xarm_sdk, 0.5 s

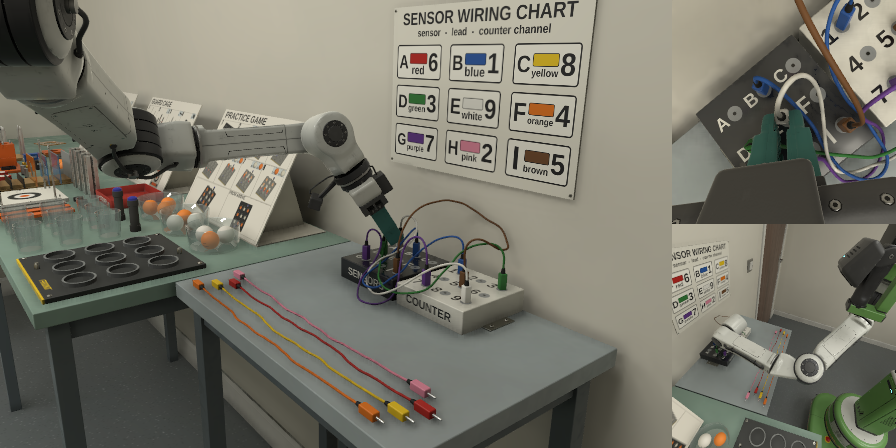R 926 152 92, 49 -23 -84, -42 -91 0, 11. Base. Camera 289 -680 418, 50 82 -28, 85 -52 0
arm.set_servo_cartesian([925.5, 151.9, 91.7, 179.8, -32.9, -24.9])
arm.set_gripper_position(98)
base.move(0.0, 0.0, 0.0)

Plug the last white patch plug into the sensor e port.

arm.set_servo_cartesian([924.7, 151.7, 77.1, 179.8, -32.9, -24.9])
arm.set_gripper_position(0)
